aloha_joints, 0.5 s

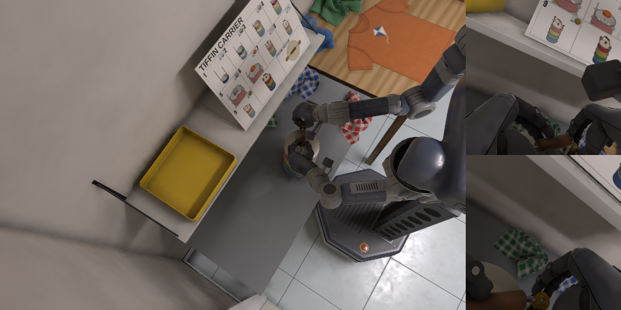R joints -50 17 2 87 -31 -81 54, 434 54 255, 0 1 -100, 99 -13 0, 13, tips 11 31 124, 24 57 125, 6 61 125, -10 42 56, -22 42 51. L joints 46 -28 -10 110 65 -64 -16, 384 139 302, 30 -83 -47, -94 -34 0, 10, tips 15 -35 124, 24 -60 126, 6 -60 125, -10 -43 56, -22 -42 51. Torso joints 843. Base. Camera 207 579 1484, 29 -21 -93, -82 -55 -13
[0.795, -0.480, -0.179, 1.911, 1.127, -1.121, -0.274, 0.11, 0.015, -0.035, 0.124, 0.024, -0.060, 0.126, 0.006, -0.060, 0.125, -0.010, -0.043, 0.056, -0.022, -0.042, 0.051, -0.870, 0.291, 0.042, 1.523, -0.533, -1.420, 0.935, 0.13, 0.011, 0.031, 0.124, 0.024, 0.057, 0.125, 0.006, 0.061, 0.125, -0.010, 0.042, 0.056, -0.022, 0.042, 0.051, 0.843, 0.000, 0.000, 0.000]

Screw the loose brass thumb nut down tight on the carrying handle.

[0.795, -0.482, -0.178, 1.914, 1.126, -1.123, -0.273, 0.00, 0.016, -0.051, 0.119, 0.023, -0.052, 0.123, 0.005, -0.046, 0.118, -0.010, -0.043, 0.055, -0.021, -0.041, 0.052, -0.888, 0.319, 0.042, 1.490, -0.571, -1.470, 1.027, 0.00, 0.013, 0.034, 0.123, 0.024, 0.057, 0.124, 0.005, 0.059, 0.125, -0.010, 0.043, 0.056, -0.022, 0.042, 0.051, 0.843, 0.000, 0.000, 0.000]
